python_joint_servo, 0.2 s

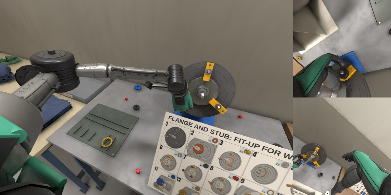R joints 126 35 -72 80 -95 106 -136, 474 -151 594, 0 0 -100, 100 0 0, 96, tips 15 -12 123, 21 106 124, 4 106 125, -13 107 122, -28 104 102. L joints 87 40 -95 105 61 -64 -96, 551 90 179, 90 2 -44, 42 29 86, 49, tips 15 -15 124, 24 -79 126, 6 -79 125, -10 -40 64, -22 -39 57. Torso joints 361. Base. Head 26 39. Camera 90 37 562, 68 33 -65, 43 -90 -1
right.servo_j([2.200, 0.611, -1.259, 1.401, -1.657, 1.846, -2.369])
right.gripper.move(0.096)
right.move_thumb(0.015, -0.012, 0.123)
right.move_index(0.021, 0.106, 0.124)
right.move_middle(0.004, 0.106, 0.125)
right.move_ring(-0.013, 0.107, 0.122)
right.move_little(-0.028, 0.104, 0.102)
left.servo_j([1.522, 0.697, -1.654, 1.833, 1.070, -1.120, -1.670])
left.gripper.move(0.049)
left.move_thumb(0.015, -0.015, 0.124)
left.move_index(0.024, -0.079, 0.126)
left.move_middle(0.006, -0.079, 0.125)
left.move_ring(-0.010, -0.040, 0.064)
left.move_little(-0.022, -0.039, 0.057)
torso.move(0.361)
base.move(0.000, 0.000, 0.000)
head.move(0.447, 0.684)

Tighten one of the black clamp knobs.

right.servo_j([2.195, 0.615, -1.261, 1.408, -1.658, 1.842, -2.366])
left.servo_j([1.395, 0.830, -1.558, 1.892, 1.037, -0.858, -1.426])
left.gripper.move(0.050)
left.move_thumb(0.016, -0.015, 0.124)
left.move_index(0.024, -0.080, 0.126)
left.move_middle(0.007, -0.079, 0.125)
left.move_ring(-0.010, -0.040, 0.066)
left.move_little(-0.021, -0.039, 0.059)
torso.move(0.364)
